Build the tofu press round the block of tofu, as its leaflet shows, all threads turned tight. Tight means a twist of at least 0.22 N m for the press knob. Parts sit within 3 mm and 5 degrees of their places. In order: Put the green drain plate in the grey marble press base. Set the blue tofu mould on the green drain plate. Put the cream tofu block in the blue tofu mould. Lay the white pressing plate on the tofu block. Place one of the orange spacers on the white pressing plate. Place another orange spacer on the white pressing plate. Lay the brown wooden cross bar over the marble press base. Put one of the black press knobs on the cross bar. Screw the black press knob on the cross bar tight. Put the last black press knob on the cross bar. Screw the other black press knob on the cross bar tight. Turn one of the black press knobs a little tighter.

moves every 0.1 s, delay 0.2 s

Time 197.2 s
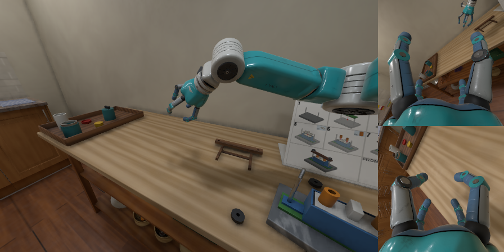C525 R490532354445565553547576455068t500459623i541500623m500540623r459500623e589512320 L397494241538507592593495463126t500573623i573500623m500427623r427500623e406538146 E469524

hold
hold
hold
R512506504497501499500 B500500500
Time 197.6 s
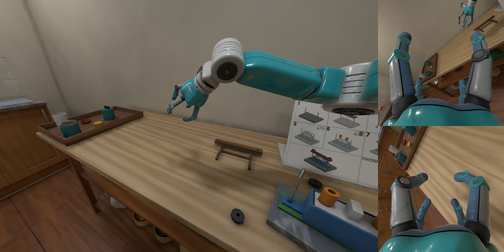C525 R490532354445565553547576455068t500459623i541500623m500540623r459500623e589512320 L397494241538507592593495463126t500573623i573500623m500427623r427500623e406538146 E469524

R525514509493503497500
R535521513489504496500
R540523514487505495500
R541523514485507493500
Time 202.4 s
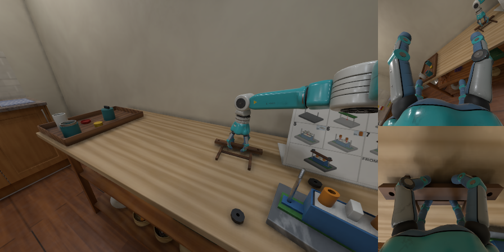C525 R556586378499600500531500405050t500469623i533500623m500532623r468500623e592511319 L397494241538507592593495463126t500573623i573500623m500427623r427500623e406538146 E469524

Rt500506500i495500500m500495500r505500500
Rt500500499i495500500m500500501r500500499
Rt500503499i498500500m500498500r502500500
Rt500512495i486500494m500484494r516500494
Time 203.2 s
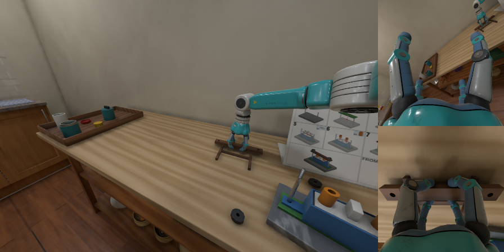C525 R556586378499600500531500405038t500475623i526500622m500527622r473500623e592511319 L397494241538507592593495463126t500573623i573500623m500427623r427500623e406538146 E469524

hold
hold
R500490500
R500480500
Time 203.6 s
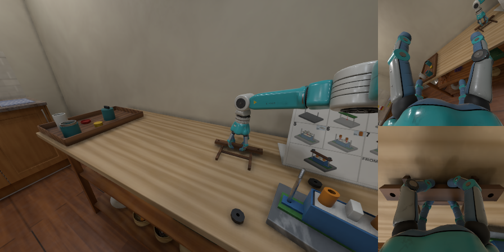C525 R556586378499600500531500405038t500475623i525500622m500527622r473500622e592511319 L397494241538507592593495463126t500573623i573500623m500427623r427500623e406538146 E469524

R501475500
R500476499
R500480499
R500485500
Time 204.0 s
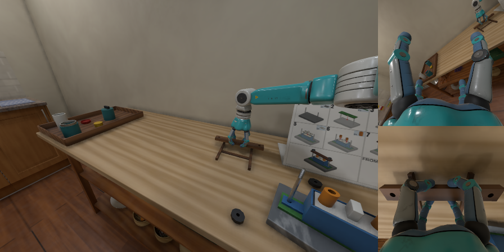C525 R556579378499600500531500405038t500475623i525500622m500527622r473500622e595507320 L397494241538507592593495463126t500573623i573500623m500427623r427500623e406538146 E469524

R501491500
hold
R500499499
hold
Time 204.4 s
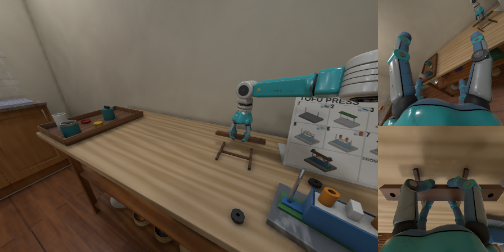C525 R556574378499600500531500405038t500475623i525500622m500527622r473500622e597505320 L397494241538507592593495463126t500573623i573500623m500427623r427500623e406538146 E469524

R500499498
R498496489
R495492479
R493489470
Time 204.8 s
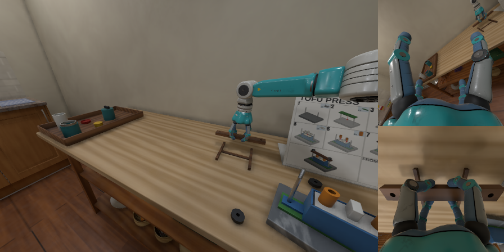C525 R555574377499600500531500405038t500475623i525500622m500527622r473500622e598505319 L397494241538507592593495463126t500573623i573500623m500427623r427500623e406538146 E469524

R491488464
R491488463m499467481
R492488467m499467481
R493491474m499467481
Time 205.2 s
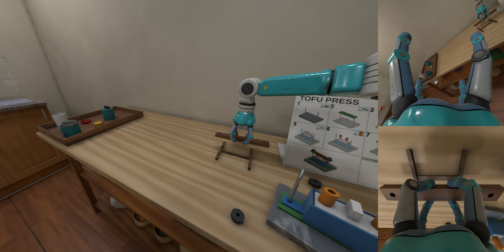C525 R552569363499600500531500405038t500475623i525500622m500527622r473500622e606502315 L397494241538507592593495463126t500573623i573500623m500427623r427500623e406538146 E469524

R495494481m499467481
R498496490m499467481
Rm499467481
Rm499467481
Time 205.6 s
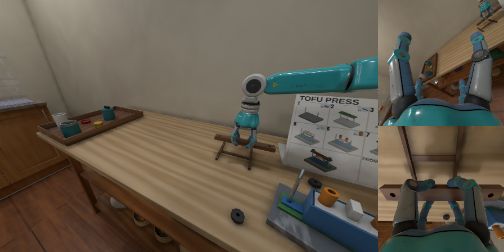C525 R550566353499600500531500405038t500475623i525500622m500527622r473500622e610500314 L397494241538507592593495463126t500573623i573500623m500427623r427500623e406538146 E469524

Rm498467481
Rm498467481 B500500499
Rm498467481 B496500491
Rm498467481 B489500477
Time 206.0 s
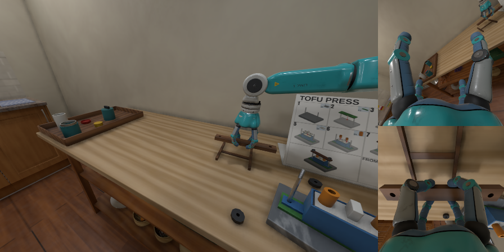C525 R550566353499600499531500405038t500475623i525500622m500527622r473500622e610500314 L397494241538507592593495463126t500573623i573500623m500427623r427500623e406538146 E469524

Rm498467481 B482500460
R503497496m498467481 L503497496 B476499447
Rm498467481 L502498499 B471499436
R501499500m498467481 B469498426
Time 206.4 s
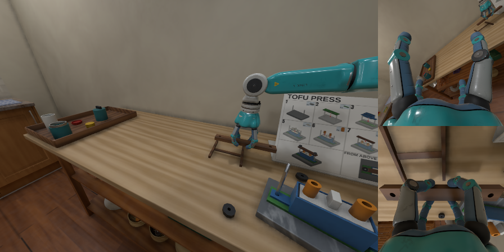C525 R550566353499600499531500405038t500475623i525500622m500527622r473500622e612500310 L397494241538507592593495463126t500573623i573500623m500427623r427500623e406538146 E469524

Rm498467481 B469498420
Rm498467481 L500499500 B470497420
Rm498467481 B474496423
Rm498467481 B479495428
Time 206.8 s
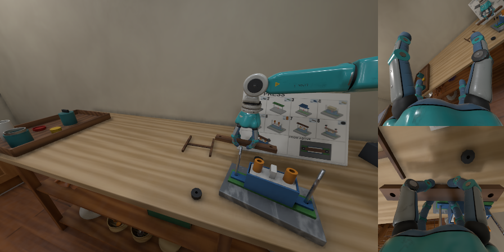C525 R550566353499600499531500405038t500475623i525500622m500527622r473500622e612500310 L397494241538507592593495463126t500573623i573500623m500427623r427500623e405538147 E469524

Rm498467481 B486494442
Rm498467481 B493494463
R498498501m498467481 L498500499
R497499501m498467481
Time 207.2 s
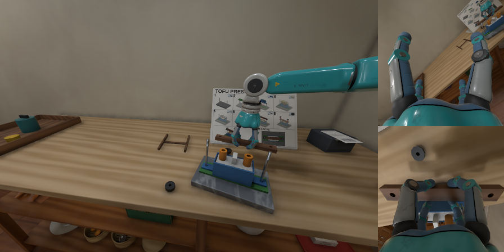C525 R550566353499600500531500405038t500475623i525500622m500527622r473500622e610500314 L397493241538507592593495463126t500573623i573500623m500427623r427500623e405538147 E469524

R498499500m498467481 L500499498
Rm498467481
Rm498467481
Rm497467481
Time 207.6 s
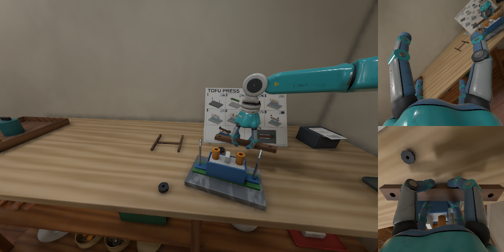C525 R550566353499600499531500405038t500475623i525500622m500527622r473500622e610500313 L397494241538507592593495463126t500573623i573500623m500427623r427500623e406538146 E469524

Rm497467481
Rm497467481
Ri470500484m497467481
R500497499m497467481 B500500500
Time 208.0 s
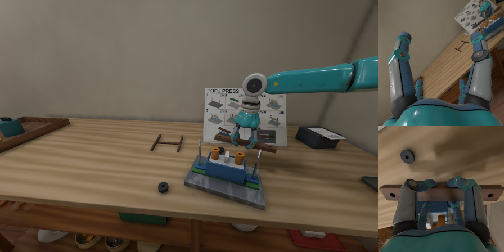C525 R550566353499600499531500405038t500475623i525500622m500527622r473500622e610500313 L397494241538507592593495463126t500573623i573500623m500427623r427500623e406538146 E469524

R497488496500499500500m497467481
R492477493500498500500m497467481
R485470485500497501500m497467481
R479468477500497501500m497467481
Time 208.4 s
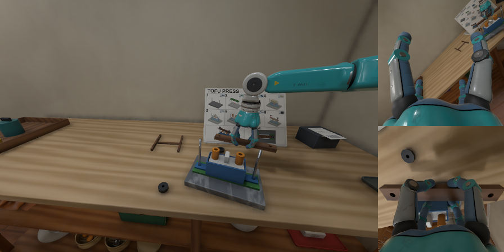C525 R549563352499600499532500405038t500475623i525500622m500527622r473500622e610498314 L397494241538507592593495463126t500573623i573500623m500427623r427500623e406538146 E469524

R474471473501496500500m497467481
R471475472501496500500m497467481
R471483471500496501500m497467481
R474491473499497501500m497467481
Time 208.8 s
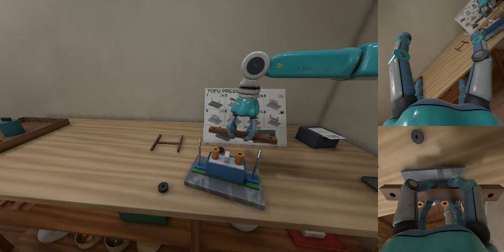C525 R539551342498600501537501407038t500475623i525500622m500527622r473500622e607496317 L397494241538507592593495463126t500573623i573500623m500427623r427500623e406538146 E469524

R482501481499498500500m497467481
R490507490500499500500m497467481
R496506496m497467481
Rm497467481
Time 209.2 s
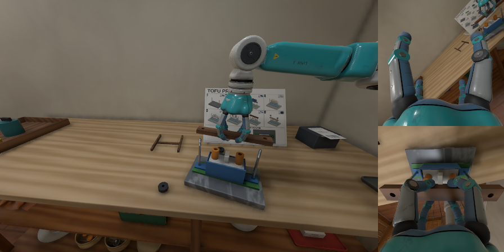C525 R529549332498600500541501409038t500475623i525500622m500527622r473500622e601500319 L397494241538507592593495463126t500573623i573500623m500427623r427500623e406538146 E469524

Rm497467481
Rm497467481
Rm497467481
Rm497467481
